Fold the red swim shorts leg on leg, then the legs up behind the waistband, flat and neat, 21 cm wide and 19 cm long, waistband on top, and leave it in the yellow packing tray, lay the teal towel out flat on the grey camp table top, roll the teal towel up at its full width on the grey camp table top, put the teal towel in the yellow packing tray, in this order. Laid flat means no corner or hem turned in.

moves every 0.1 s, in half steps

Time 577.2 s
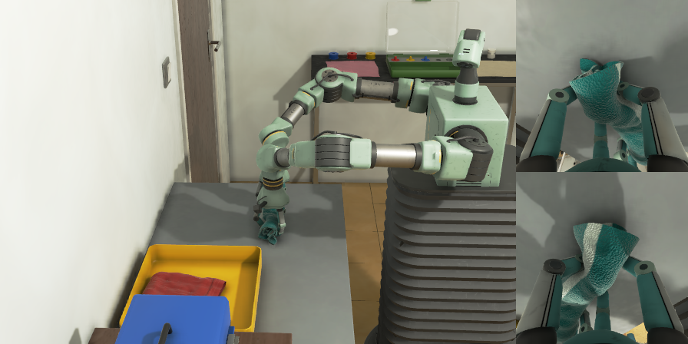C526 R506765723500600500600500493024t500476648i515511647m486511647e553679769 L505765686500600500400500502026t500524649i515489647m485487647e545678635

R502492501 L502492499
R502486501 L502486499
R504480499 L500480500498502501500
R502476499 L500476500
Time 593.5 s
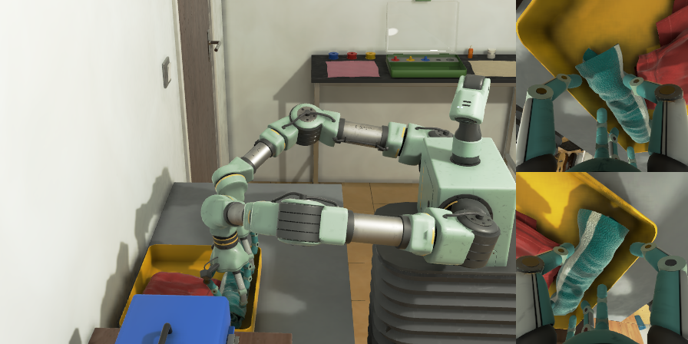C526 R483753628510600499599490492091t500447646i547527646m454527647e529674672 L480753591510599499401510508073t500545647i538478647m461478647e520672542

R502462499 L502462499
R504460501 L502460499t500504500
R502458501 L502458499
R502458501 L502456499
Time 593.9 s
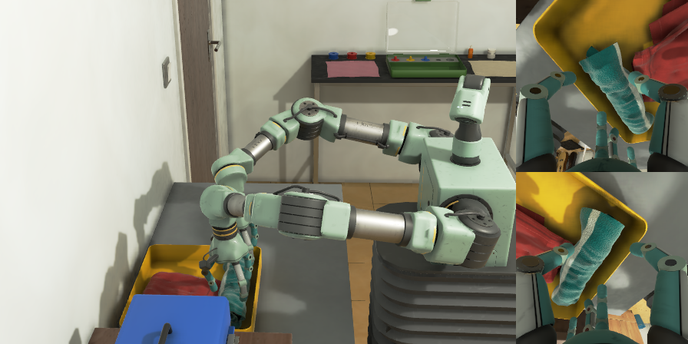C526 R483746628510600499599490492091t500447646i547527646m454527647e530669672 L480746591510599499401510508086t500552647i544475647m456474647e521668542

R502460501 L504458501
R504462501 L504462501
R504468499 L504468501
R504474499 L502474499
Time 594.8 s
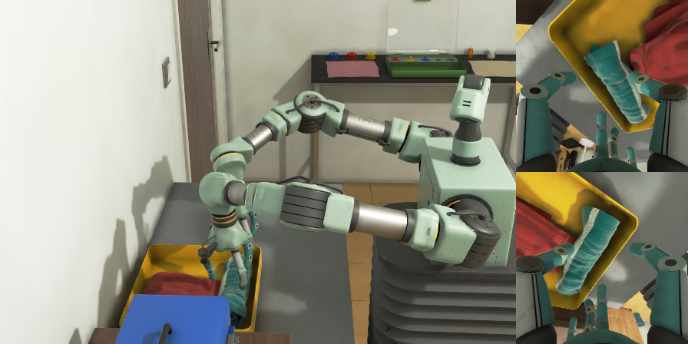C526 R483739628510600499599490492091t500447646i547527646m454527647e532664672 L480739591510599499401510508086t500552647i544474647m456474647e522663542

R515482502501500502500t500490500i508505500m491505500 L514480498501500504500t500512500i511494500m489494500
R524470504502500506500i508505500 L524468496502498506500
R532460504503500510500t500494500 L531458494503498510500
R538452504501500512500 L539452491503500510500
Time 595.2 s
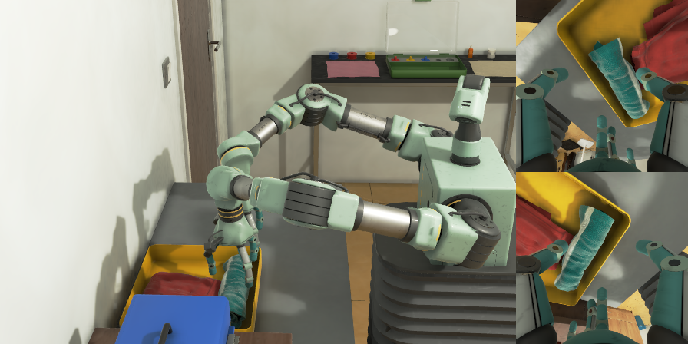C526 R487734628506600500599494492109t500437647i554531647m446532647e533660675 L484733590506600500400506508109t500563647i554469647m446468647e524660538

R545450506501500512500 L543452490501500512500
R548456508501500512500 L547456489501500512500
R550460509501500512500 L549460489501500512500
R552464509501500512500 L553464488501500512500
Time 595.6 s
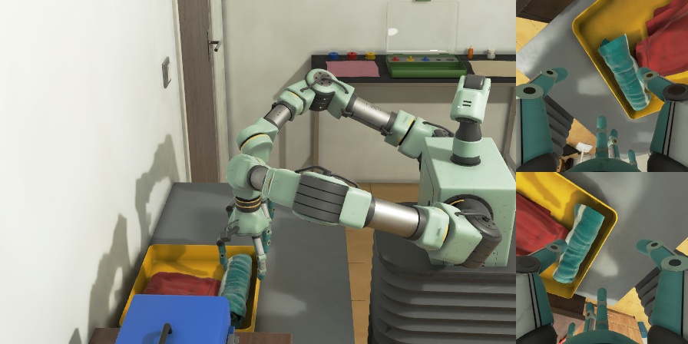C526 R495726630498600500600502492110t500437647i555531647m445532647e538652682 L491726588499600501400499508110t500563647i555469647m445468647e528652530

R556466510501500512500 L555466487502500514500
R559468511501500512500 L556468487502500514500
R561470510502500514500 L558468486502500514500
R561470510502500514500 L558470486501500512500
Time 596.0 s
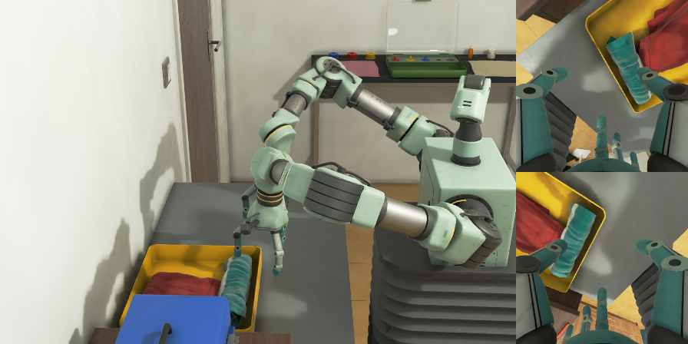C526 R504721631490599501599510492110t500437647i555531647m445532647e544646689 L501721586490599502401490508110t500563647i555469647m445468647e534647522

R563474512501500512500 L560472486499500513500
R566476513499500513500 L562476483499500513500e530472471
R566480515501500512500 L564480483501500512500e531474471
R566484515501500512500 L564484485501500512500
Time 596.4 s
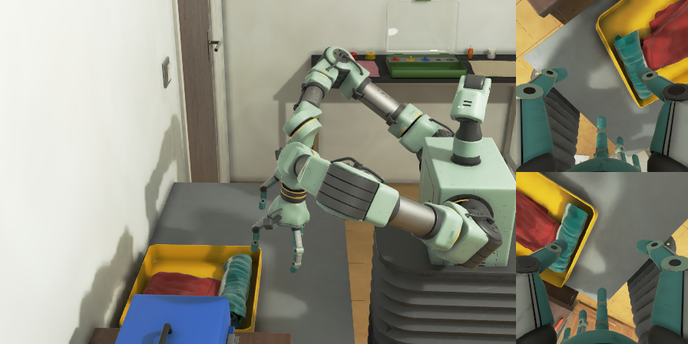C526 R515717634482598502598518492110t500437647i555531647m445532647e550641695 L511717583482598502402482508110t500563647i555469647m445468647e539642516

R561488512501500512500e528476519 L560488486501500512500
R550490509501500510500 L549492489501500510500
R537494507 L535494491
R520496505 L521496494
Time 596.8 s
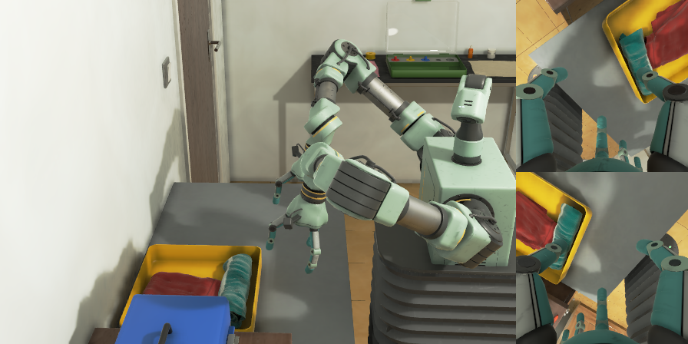C526 R523716635476597502597524492110t500437647i555531647m445532647e555637698 L519716580476597503403476508110t500563647i555469647m445468647e543639513

R509498502500500500500
hold
hold
hold
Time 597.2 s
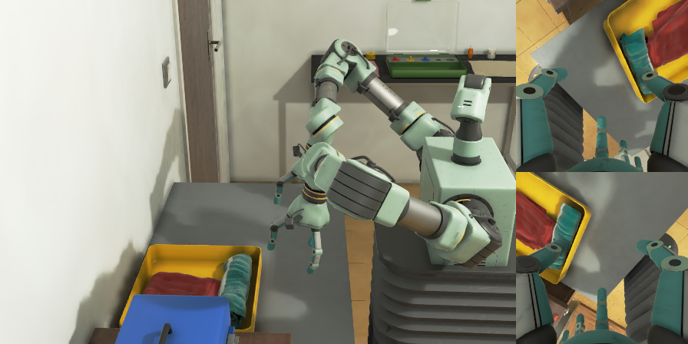C526 R523716635476597502597524492110t500437647i555531647m445532647e555637698 L519716580477597503403476508110t500563647i555469647m445468647e544639512

hold
hold
hold
R502498499
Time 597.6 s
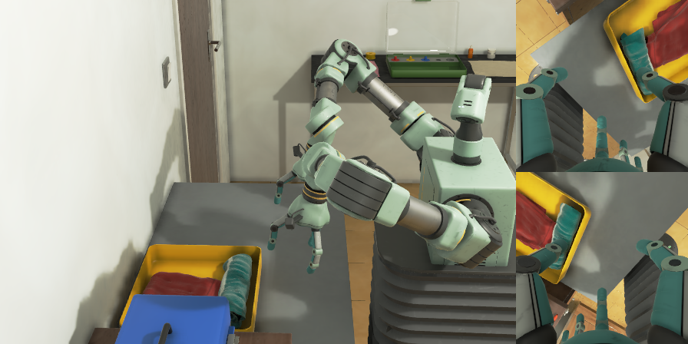C526 R523716635476597502597524492110t500437647i555531647m445532647e555637698 L519716580477597503403476508110t500563647i555469647m445468647e544639512

hold
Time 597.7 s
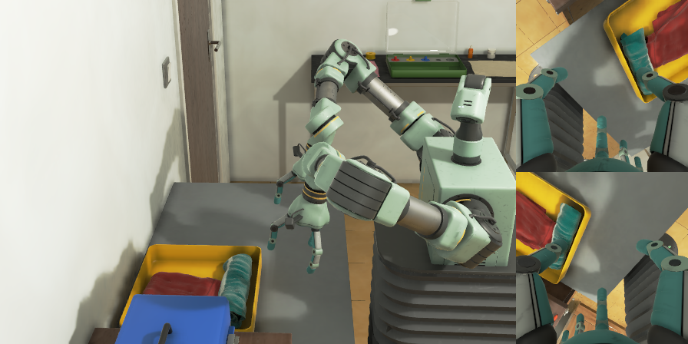C526 R523716635476597502597524492110t500437647i555531647m445532647e555637698 L519716580477597503403476508110t500563647i555469647m445468647e544639512

R502498499
hold
hold
hold
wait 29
done
